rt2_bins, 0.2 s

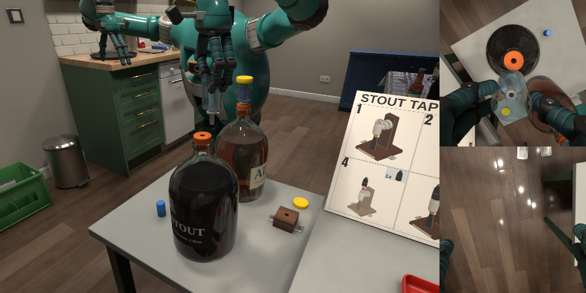R 387 -206 379, 0 0 -100, 0 100 0, 126, tips 0 -75 146, 12 74 147, -12 74 147. L 558 392 410, 1 -2 -100, -42 -91 1, 32, tips 0 25 145, 12 -24 146, -12 -24 146. Base. Camera 956 708 527, -72 -53 -45, -60 80 0

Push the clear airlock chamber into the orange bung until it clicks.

0 128 128 128 128 128 128 0 128 128 128 128 128 128 128 128 128 132 125 125 128 128 128 221 128 128 128 128 128 128 128 128 128 128 128 128
